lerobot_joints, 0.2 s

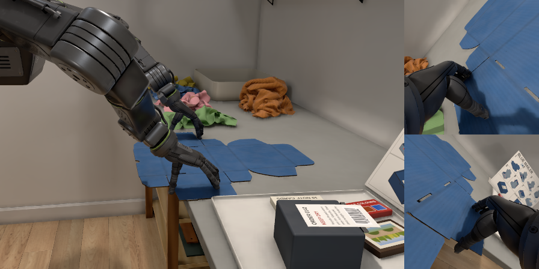R joints 80 54 -124 121 7 -61 105, 460 -199 10, 13 0 -99, 99 1 13, 81, tips 13 -11 103, 18 89 104, 3 90 105, -10 90 102, -24 88 86. L joints 76 48 -109 108 35 -58 84, 506 179 15, -7 1 -100, -100 -2 7, 81, tips 13 11 103, 17 -88 104, 3 -88 105, -11 -90 102, -24 -88 86. Torso joints 727. Base. Camera 289 -1046 390, 21 94 -28, 98 -21 3
{"right_j1.pos": 79.5, "right_j2.pos": 53.8, "right_j3.pos": -123.5, "right_j4.pos": 121.4, "right_j5.pos": 7.2, "right_j6.pos": -60.5, "right_j7.pos": 105.0, "right_grip.pos": 100, "right_thumb_x.pos": 12.8, "right_thumb_y.pos": -10.6, "right_thumb_z.pos": 103.2, "right_index_x.pos": 17.7, "right_index_y.pos": 89.3, "right_index_z.pos": 104.2, "right_middle_x.pos": 3.4, "right_middle_y.pos": 89.8, "right_middle_z.pos": 104.9, "right_ring_x.pos": -10.5, "right_ring_y.pos": 90.0, "right_ring_z.pos": 102.2, "right_little_x.pos": -23.6, "right_little_y.pos": 87.9, "right_little_z.pos": 85.7, "left_j1.pos": 76.4, "left_j2.pos": 47.7, "left_j3.pos": -108.7, "left_j4.pos": 108.4, "left_j5.pos": 34.6, "left_j6.pos": -58.3, "left_j7.pos": 84.4, "left_grip.pos": 100, "left_thumb_x.pos": 12.5, "left_thumb_y.pos": 10.6, "left_thumb_z.pos": 103.0, "left_index_x.pos": 17.4, "left_index_y.pos": -88.1, "left_index_z.pos": 104.5, "left_middle_x.pos": 3.4, "left_middle_y.pos": -88.3, "left_middle_z.pos": 105.1, "left_ring_x.pos": -10.8, "left_ring_y.pos": -90.3, "left_ring_z.pos": 101.8, "left_little_x.pos": -23.8, "left_little_y.pos": -87.6, "left_little_z.pos": 86.0, "t1.pos": 727.0, "forward.pos": 0.0, "left.pos": 0.0, "turn_left.pos": 0.0}

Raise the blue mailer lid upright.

{"right_j1.pos": 79.6, "right_j2.pos": 53.9, "right_j3.pos": -123.5, "right_j4.pos": 121.6, "right_j5.pos": 7.3, "right_j6.pos": -60.7, "right_j7.pos": 105.0, "right_grip.pos": 100, "right_thumb_x.pos": 12.8, "right_thumb_y.pos": -9.7, "right_thumb_z.pos": 103.4, "right_index_x.pos": 17.8, "right_index_y.pos": 89.0, "right_index_z.pos": 104.3, "right_middle_x.pos": 3.4, "right_middle_y.pos": 89.8, "right_middle_z.pos": 104.9, "right_ring_x.pos": -10.6, "right_ring_y.pos": 89.9, "right_ring_z.pos": 102.2, "right_little_x.pos": -23.7, "right_little_y.pos": 87.8, "right_little_z.pos": 85.8, "left_j1.pos": 76.8, "left_j2.pos": 47.7, "left_j3.pos": -108.7, "left_j4.pos": 108.2, "left_j5.pos": 36.2, "left_j6.pos": -58.3, "left_j7.pos": 83.6, "left_grip.pos": 100, "left_thumb_x.pos": 12.6, "left_thumb_y.pos": 9.9, "left_thumb_z.pos": 103.3, "left_index_x.pos": 17.4, "left_index_y.pos": -90.2, "left_index_z.pos": 103.5, "left_middle_x.pos": 3.4, "left_middle_y.pos": -84.2, "left_middle_z.pos": 106.6, "left_ring_x.pos": -10.8, "left_ring_y.pos": -89.8, "left_ring_z.pos": 101.8, "left_little_x.pos": -23.4, "left_little_y.pos": -87.4, "left_little_z.pos": 86.0, "t1.pos": 726.8, "forward.pos": 0.0, "left.pos": 0.0, "turn_left.pos": 0.0}
